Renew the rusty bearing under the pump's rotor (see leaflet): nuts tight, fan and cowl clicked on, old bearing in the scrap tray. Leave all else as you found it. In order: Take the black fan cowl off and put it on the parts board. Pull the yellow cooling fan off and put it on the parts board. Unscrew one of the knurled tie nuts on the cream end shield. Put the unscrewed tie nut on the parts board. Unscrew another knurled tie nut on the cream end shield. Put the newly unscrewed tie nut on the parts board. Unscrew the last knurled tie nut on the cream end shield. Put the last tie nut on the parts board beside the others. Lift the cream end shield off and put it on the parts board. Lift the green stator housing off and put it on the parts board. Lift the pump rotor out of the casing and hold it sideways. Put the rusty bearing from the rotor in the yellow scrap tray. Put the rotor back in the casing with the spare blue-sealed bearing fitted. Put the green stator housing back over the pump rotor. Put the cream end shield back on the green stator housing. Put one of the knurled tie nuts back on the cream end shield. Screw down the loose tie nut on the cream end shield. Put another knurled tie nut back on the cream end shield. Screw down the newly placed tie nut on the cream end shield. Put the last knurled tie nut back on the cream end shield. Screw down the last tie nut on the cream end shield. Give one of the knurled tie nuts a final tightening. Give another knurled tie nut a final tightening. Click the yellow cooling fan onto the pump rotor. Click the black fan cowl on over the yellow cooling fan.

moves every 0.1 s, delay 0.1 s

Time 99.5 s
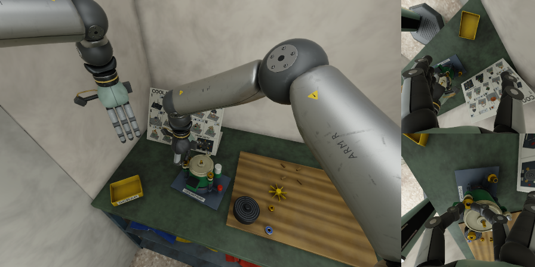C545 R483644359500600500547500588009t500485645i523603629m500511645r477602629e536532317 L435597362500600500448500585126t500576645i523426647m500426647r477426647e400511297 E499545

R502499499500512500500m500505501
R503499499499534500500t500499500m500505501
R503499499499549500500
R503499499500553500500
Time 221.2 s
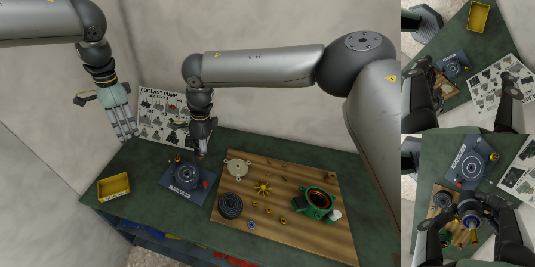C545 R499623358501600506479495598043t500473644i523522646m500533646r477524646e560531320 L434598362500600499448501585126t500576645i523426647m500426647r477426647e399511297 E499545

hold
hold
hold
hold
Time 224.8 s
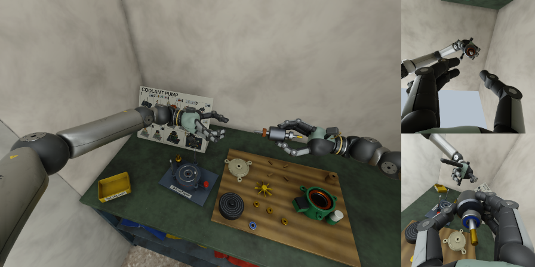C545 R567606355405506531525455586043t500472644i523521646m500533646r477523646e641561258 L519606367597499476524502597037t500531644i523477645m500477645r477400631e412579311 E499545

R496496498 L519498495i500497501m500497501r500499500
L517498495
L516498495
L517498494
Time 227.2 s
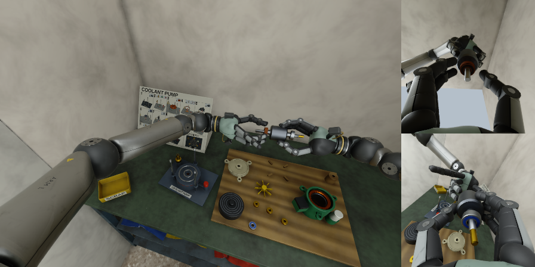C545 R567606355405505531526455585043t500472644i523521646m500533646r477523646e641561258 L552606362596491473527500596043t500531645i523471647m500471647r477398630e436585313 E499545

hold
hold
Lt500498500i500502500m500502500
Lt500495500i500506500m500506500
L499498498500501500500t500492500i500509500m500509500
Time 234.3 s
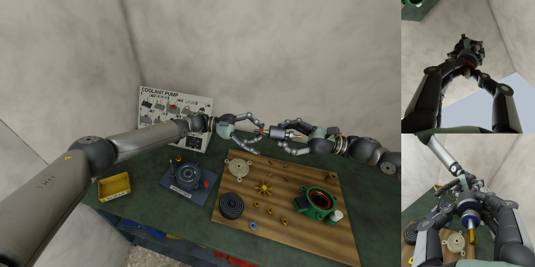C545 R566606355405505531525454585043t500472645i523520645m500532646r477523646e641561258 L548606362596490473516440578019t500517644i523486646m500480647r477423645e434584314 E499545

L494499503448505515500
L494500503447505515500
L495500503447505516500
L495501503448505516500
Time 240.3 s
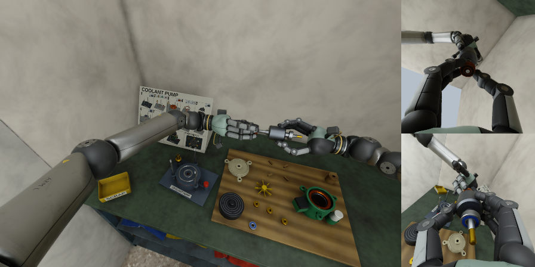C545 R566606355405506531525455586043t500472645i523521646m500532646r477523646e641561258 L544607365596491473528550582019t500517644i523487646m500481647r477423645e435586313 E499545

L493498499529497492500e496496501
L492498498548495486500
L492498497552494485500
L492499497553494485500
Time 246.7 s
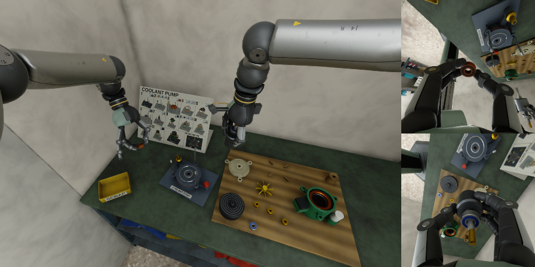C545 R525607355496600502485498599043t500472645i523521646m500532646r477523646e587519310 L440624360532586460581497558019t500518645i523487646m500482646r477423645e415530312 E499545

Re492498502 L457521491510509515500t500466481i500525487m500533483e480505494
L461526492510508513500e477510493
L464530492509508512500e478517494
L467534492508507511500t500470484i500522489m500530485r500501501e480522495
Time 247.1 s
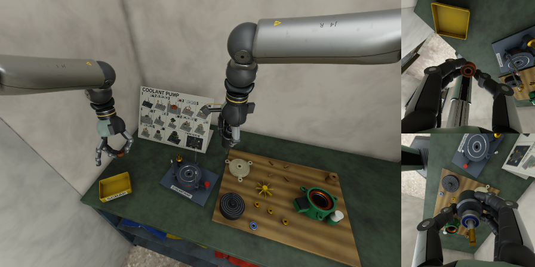C545 R524607355500600501485499599043t500472645i523521646m500532646r477523646e583517311 L420634357507596471588507547019t500518645i523487646m500482646r477423645e404531309 E499545

L471538492507506509500t500475488i500517492m500526488e482527496
L475543491506505508500e487529498
L481542492504504506500e492531500
L489536494e496531502
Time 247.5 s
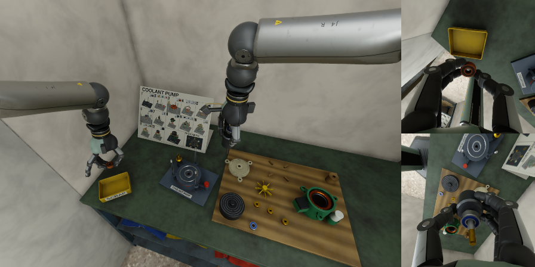C545 R524606355500600501485499599043t500472645i523521646m500532646r477523646e583517311 L406651354491598481591516539019t500519645i523487646m500482647r477423646e395541306 E499545

L494529495501500501500m500525489r500499500e499528502
L497522496
L499515497
R501496498500500500500
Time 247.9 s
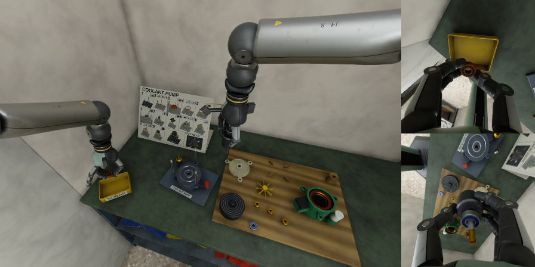C545 R524607355499600501485499599043t500472645i523521646m500532646r477523646e583517311 L402665352488598482591518538020t500519645i523487646m500482647r477423646e393552305 E499545

R501496498 L501500498
hold
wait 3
R502497498 L502498499
R503497498
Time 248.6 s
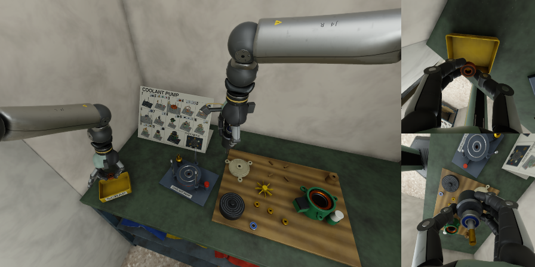C545 R524607355500600501485499599043t500472645i523521646m500532646r477523646e583517311 L402667352488598483591518538020t500519645i523487646m500482647r477422646e394553306 E499545

Rt500536483i500489496m500472491r500485495
hold
hold
L499505498t500478490i500515494m500523490r500500499
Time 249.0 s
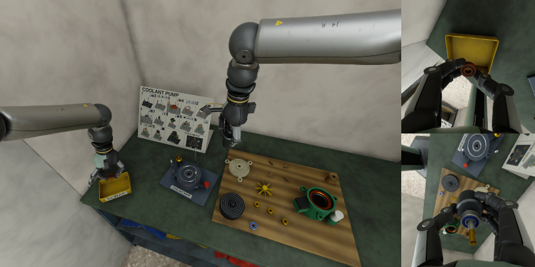C545 R524607355500600501485499599043t500472645i523521646m500532646r477523646e583517311 L402667353488598483591518538020t500519645i523487646m500482647r477422646e394553306 E499545

L498513498t500481492i500512495m500520492e505515502
L497520498501500500500t500484493i500510496m500518493e504522502
L496524497t500486495i500508497m500516494e505523502
L496525497t500487495i500507497
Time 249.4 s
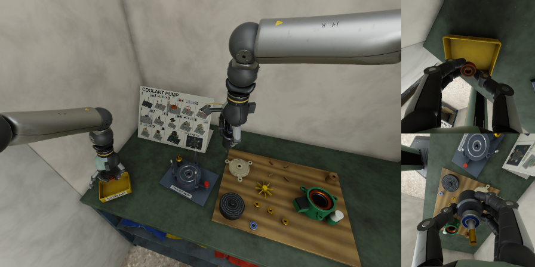C545 R524607355500600501485499599043t500472645i523521645m500532646r477523646e583517311 L401673353488598483591518538020t500519645i523487646m500482647r477423645e394558306 E499545

L498524497t500488496i500506498m500514495
L500518497
L500512497t500489496i500505498m500513495
L500508497
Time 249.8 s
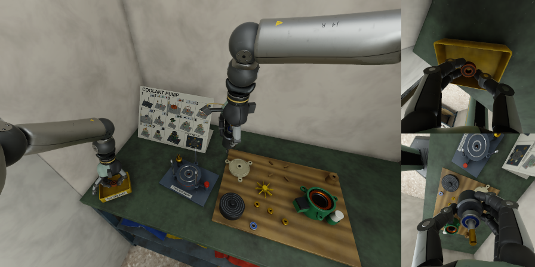C545 R524607355500600501485499599043t500472645i523521645m500532646r477523646e583517311 L400683352488598483591518538021t500520645i523487646m500482647r477423645e397566306 E499545

L500507497m500512496
hold
hold
hold
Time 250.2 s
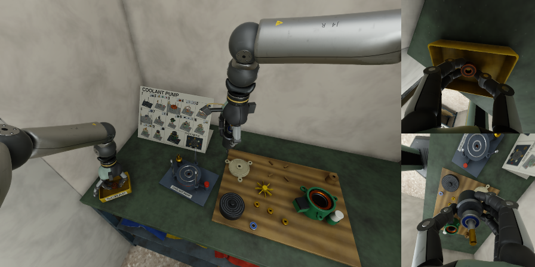C545 R524607355500600501485499599043t500472645i523521645m500532646r477523646e583517311 L400687351488598483591518538021t500520645i523486646m500481647r477423645e398568306 E499545

L501499498
L501500498
L500501498
L500502498
hold
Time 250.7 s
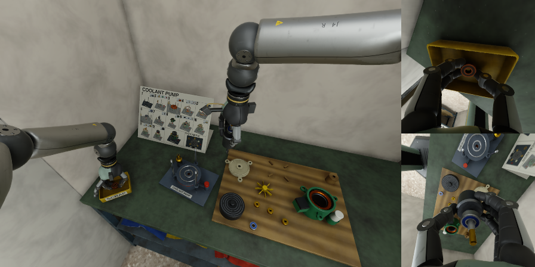C545 R524607355500600501485499599043t500472645i523521645m500532646r477523646e583517311 L400687352488598484591518538021t500520645i523486646m500481647r477423645e398568306 E499545

L501498498
Lt500490497
hold
hold
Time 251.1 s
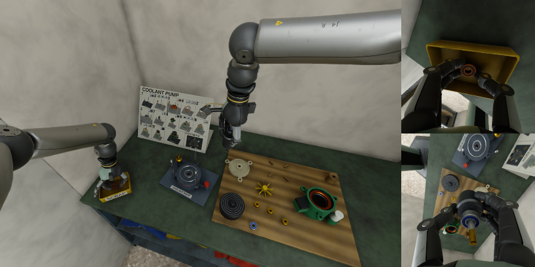C545 R524607355500600501485499599043t500472645i523521645m500532646r477523646e583517311 L400687351488598484591518538021t500520645i523486646m500481647r477423645e398568306 E499545

Li500505499
hold
L501499499t500490497i500504499m500511497
Lt500496499i500502499m500505499
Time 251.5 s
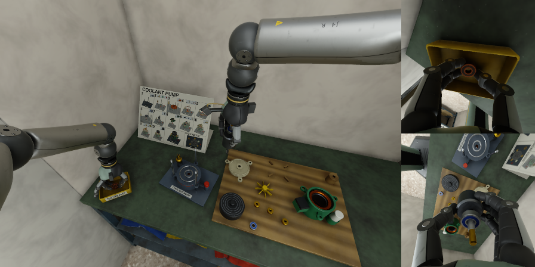C545 R524607355500600501485499599043t500472645i523521645m500532646r477523646e583517311 L400687352488598484591518538021t500520645i523486647m500481647r477423645e398568306 E499545

Lt500501500i500500499m500501500
L501498498m500500499
Lt500501500i500499500m500500499
Lt500501500i500499500m500499500
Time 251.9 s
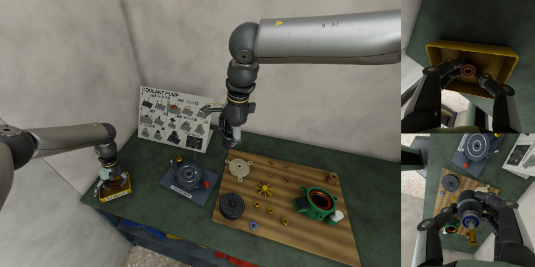C545 R524607355500600501485499599043t500472645i523521645m500532646r477523646e583517311 L400687352488598484591518538024t500521645i523485646m500480647r477423645e398568307 E499545

Lt500502500i500497500m500498500r500498499
Lt500506500i500492500m500494500r500494497
Lt500508500i500489500r500488493
Lt500509499i500492500m500496499r500482490
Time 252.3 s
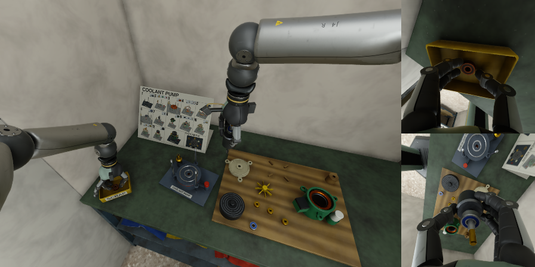C545 R524607355500600501485499599043t500472645i523521645m500532646r477523646e583517311 L400687352488598484591518538030t500524645i523480646m500476647r477419643e398568307 E499545

Li500496500m500499499
Lt500506500r500490494
Lr500493494
hold
Lt500502500r500497497
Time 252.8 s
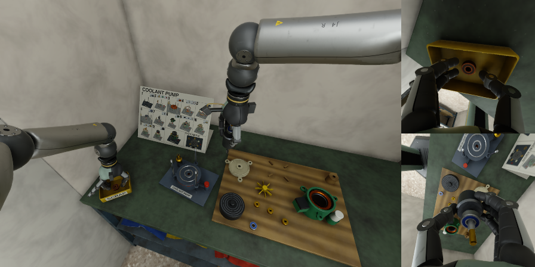C545 R524607355500600501485499599043t500472645i523521645m500532646r477523646e583517311 L400687352488598484591518538038t500530644i523474646m500474646r477401632e398568307 E499545

Lt500501501r500497498
Lt500500501r500498498
Lr500496496
L500498498t500499501
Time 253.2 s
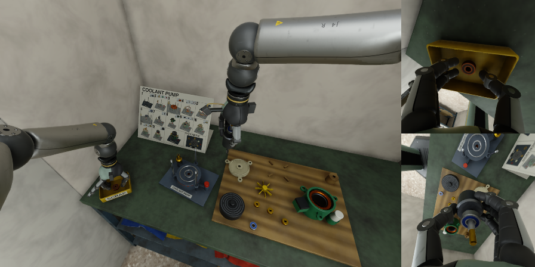C545 R524607355500600501485499599043t500472645i523521645m500532646r477523646e583517311 L400687352488598484591518538038t500530645i523474646m500474646r477400632e398568307 E499545

L500493498
L500485498t500499500
L501478498t500497500
L501473498
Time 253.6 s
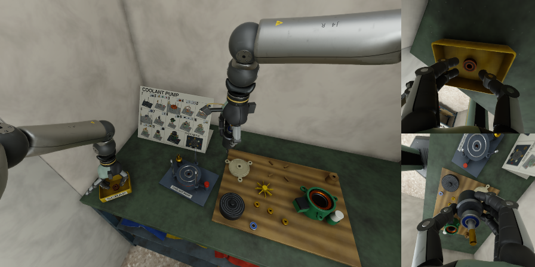C545 R524607355500600501485499599043t500472645i523521645m500532646r477523646e583517311 L400683352488598484591518538038t500530645i523474646m500474646r477398629e397566306 E499545

L503464499500497500500
L506455501501492499500
L512450503502485499500
L517450503502478499500
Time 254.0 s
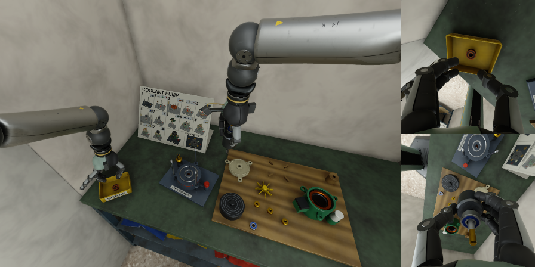C545 R524607355500600501485499599043t500472645i523521645m500532646r477523646e583517311 L402667352490598484587516546035t500527645i523474646m500474646r477397629e391557304 E499545

L519451504502473499500e498477499
L519453504503469499500e499473498
L520456504503468499500e502473499
L519460504503468499500e502474498
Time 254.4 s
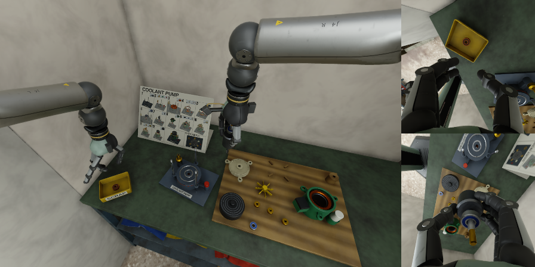C545 R524607355500600501485499599043t500472645i523521645m500532646r477523646e583517311 L410646355498599486561512579035t500527645i523474646m500474646r477397629e388546301 E499545

L518461503504467500500e501478497
L517462503504467501500e501479496
L518462503503468501500e504480498
L519461504503468502500e508476499
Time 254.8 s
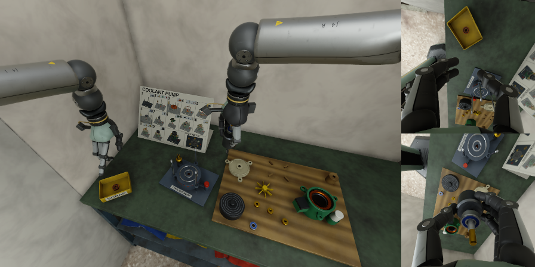C545 R524607355500600501485499599043t500472645i523521645m500532646r477523646e583517311 L418630357503600493516507598035t500527645i523474646m500474646r477397629e387535298 E499545

L521459505503468502500e512473500
L523456505503468502500e517470501
L523455505502471503500e522469502
L522455504502476503500e526469503
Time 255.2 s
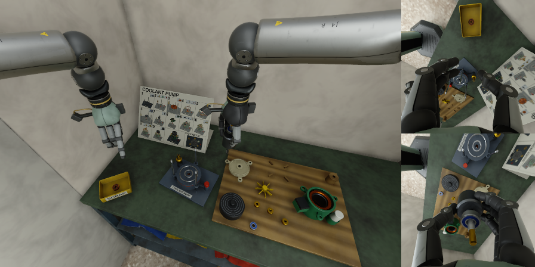C545 R524607355500600501485499599043t500472645i523521645m500532646r477523646e583517311 L427611360502600499469502595035t500527645i523474646m500474646r477397629e390523297 E499545

L519464503501484502500e525473502
L513474502501490501500e520481502
L507486501500495500500
hold
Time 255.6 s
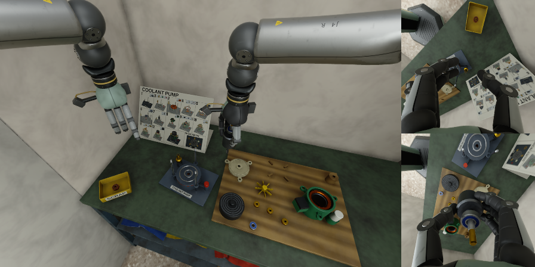C545 R524607355499600501485499599043t500472645i523521645m500532646r477523646e582517311 L434598363500600501449499586035t500527645i523474646m500474646r477397629e398511297 E499545

hold
hold
hold
hold
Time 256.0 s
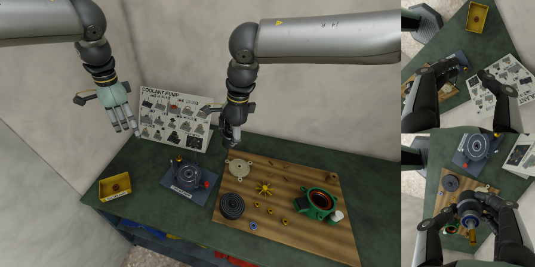C545 R524607355500600501485499599043t500472645i523521645m500532646r477523646e583517311 L434597363500600500448500586035t500527645i523474646m500474646r477397629e400511297 E499545

hold
L500499497
L499499497
hold
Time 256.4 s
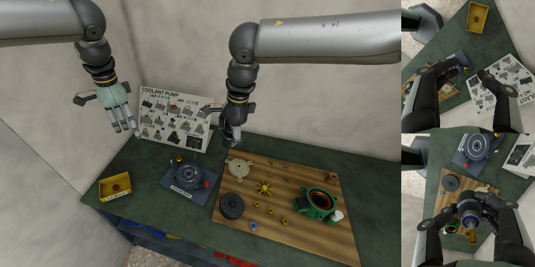C545 R524607355499600501485499599043t500472645i523521645m500532646r477523646e583517311 L434597362500600500448500586035t500527645i523474646m500474646r477397629e399511297 E499545

hold
hold
R505503492
R509510484501499500500
R515518475501497500500 L501499498
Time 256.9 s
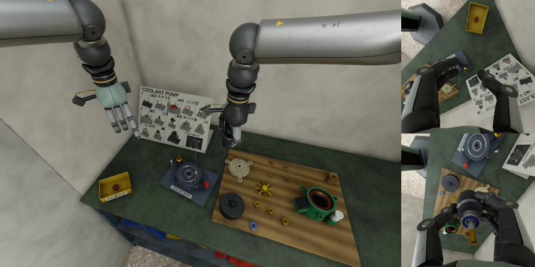C545 R525608354500600501485499599043t500472645i523521645m500532646r477523646e584518311 L434597362500600500448500586035t500527645i523474646m500474646r477397629e399511297 E499545

R520523468501496500500
R523528464501495500500
R523530463501493501500e526515492
R523530463501492501500e527515490
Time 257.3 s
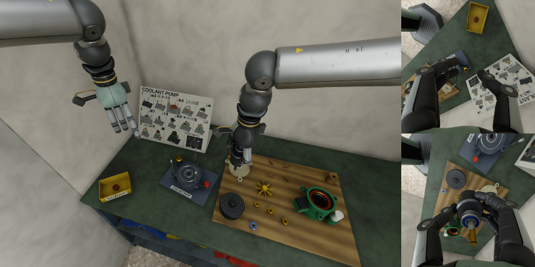C545 R532619342500600502479498598043t500472645i523521645m500532646r477523646e595523309 L434597362500600500448500586035t500527645i523474646m500474646r477397629e399511297 E499545

R522530463501493500500e525517491
R523530462501493500500e523520490
R522530463501493500500e523519489
R522528465501494500500e520519489
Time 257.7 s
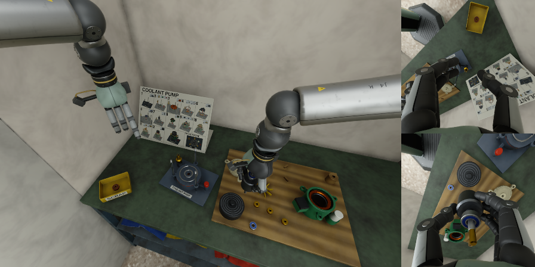C545 R543634326499600503468496595043t500472645i523521645m500532646r477523646e607531304 L434598363500600500448500586035t500527645i523474646m500474646r477397629e399511297 E499545

R520526467501496500500e522524488
R515519474500497500500e519525489
R510512482
R505504491
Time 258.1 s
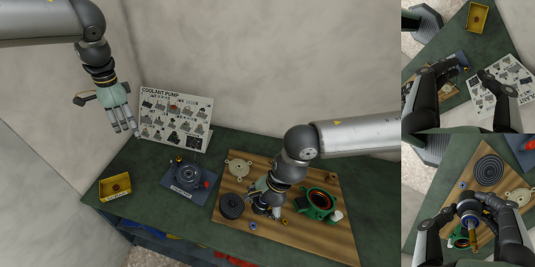C545 R551647313498600504462496592043t500472645i523521645m500532646r477523646e616542299 L434598363500600500448500586035t500527645i523474646m500474646r477397629e399511297 E499545

hold
hold
hold
hold
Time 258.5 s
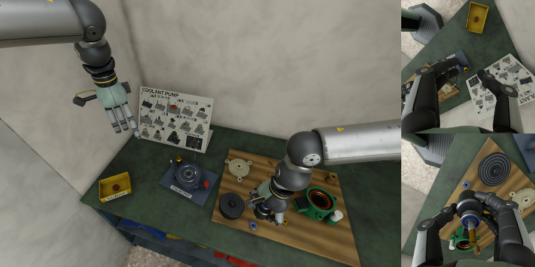C545 R552649311498600504461496592043t500472645i523521645m500532646r477523646e618543298 L434598363500600500448500586035t500527645i523474646m500474646r477397629e399511297 E499545

hold
R499497499
R497497499
hold
R499496499
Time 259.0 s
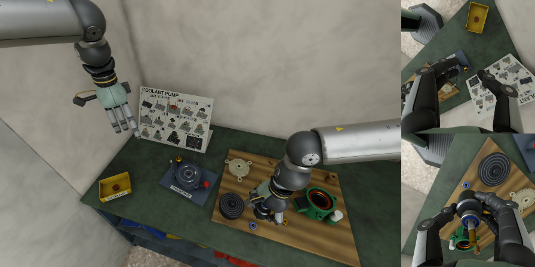C545 R552649311498600504461496592043t500472645i523521645m500532646r477523646e617543299 L434598363500600500448500586035t500527645i523474646m500474646r477397629e399511297 E499545

hold
hold
R499504497
R499511496501500500500
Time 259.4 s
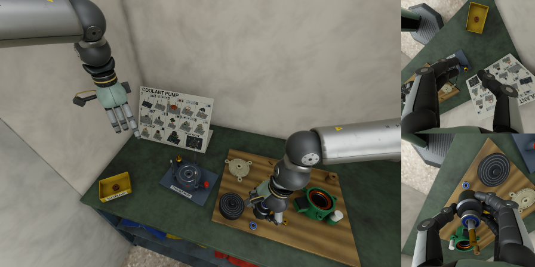C545 R552649311498600504461496592043t500472645i523521645m500532646r477523646e617543299 L434598363500600500448500586035t500527645i523474646m500474646r477397629e399511297 E499545

R500518495
R500521496
R500519496
R499513497
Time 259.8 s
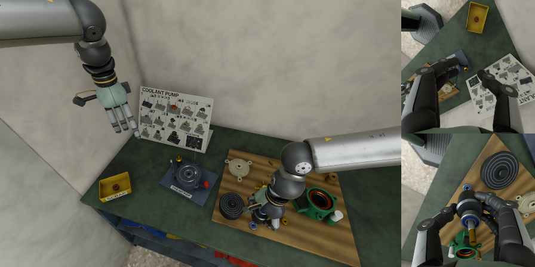C545 R552659310498600504461496592043t500472645i523521645m500532646r477523646e617549300 L434598363500600500448500586035t500527645i523474646m500474646r477397629e399511297 E499545

R499509498
R500505498
R500501498
R500498499
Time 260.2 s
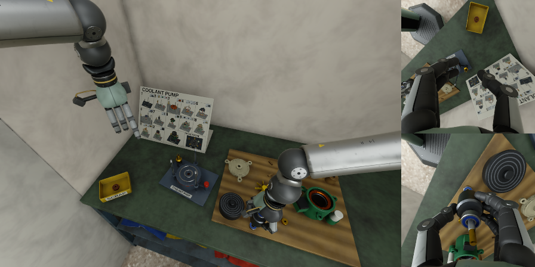C545 R552664309498600504461495592043t500472645i523521645m500532646r477523646e616553301 L434598363500600500448500586035t500527645i523474646m500474646r477397629e399511297 E499545

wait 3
R499497498
R499499498
R499500498
R500501499
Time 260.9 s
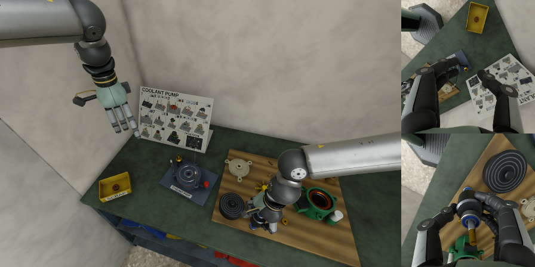C545 R552664309498600504461495592043t500472645i523521645m500532646r477523646e616554301 L434598363500600500448500586035t500527645i523474646m500474646r477397629e399511297 E499545

R500501499
R500501499
R499501498
R499501498
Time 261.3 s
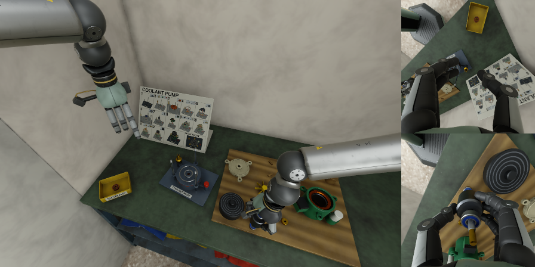C545 R552666310498600504461495592043t500472645i523521645m500532646r477523646e616555301 L434598363500600500448500586035t500527645i523474646m500474646r477397629e399511297 E499545

R499502498
R500504499
R500504499
R500505499
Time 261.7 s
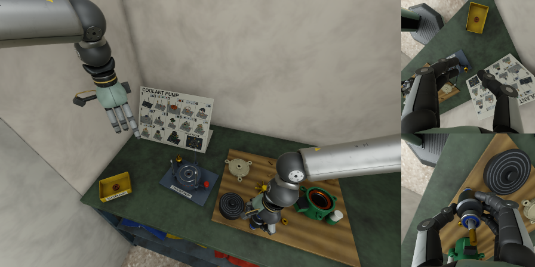C545 R552667310498600505461495592042t500472644i523521645m500532646r477523646e615556302 L434598363500600500448500586035t500527645i523474646m500474646r477397629e399511298 E499545

R500507499
R501508498
R501508498
R501509498
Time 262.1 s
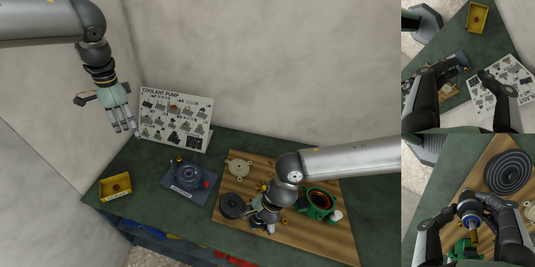C545 R551668310498600505461495592042t500473644i523521645m500533646r477523646e615557302 L434598363500600500448500586035t500527645i523474646m500474646r477397629e399511298 E499545

R501509498
R500497499500500500500t500535483i500485495m500475494r500482494
R501497499
hold
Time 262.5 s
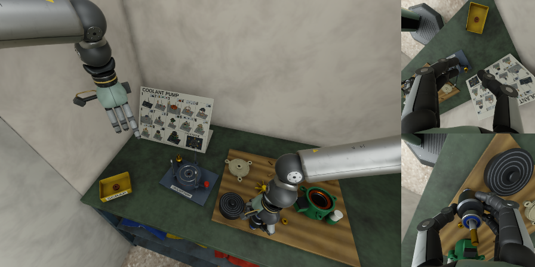C545 R552669310498600505461495592043t500473644i523522645m500533646r477524646e615557302 L434598363500600500448500586035t500527645i523474646m500474646r477397629e399511298 E499545

hold
hold
hold
R500491498
